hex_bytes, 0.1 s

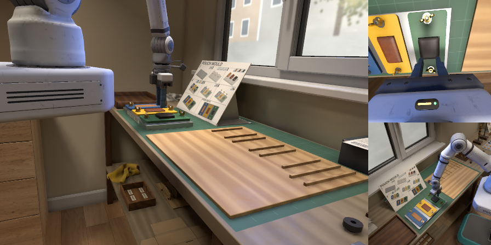R -85 178 1003, 0 100 1, 45 1 -89, 32. Base. Camera 270, 1 24 97, 100 -5 0

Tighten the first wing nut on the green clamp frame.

7A57EA8027FF7FC65EB68800800800
